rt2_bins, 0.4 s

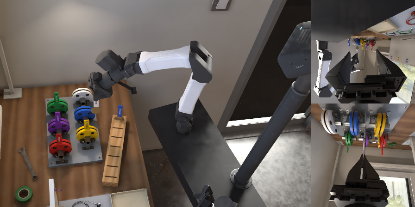R 390 -476 229, 65 -19 -74, 27 96 -1, 2. L 210 35 151, 38 -82 -43, 85 49 -18, 75. Camera 686 418 1384, -34 -53 -77, -91 40 13

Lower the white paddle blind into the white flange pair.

0 136 57 151 126 127 140 255 128 128 128 128 128 128 0
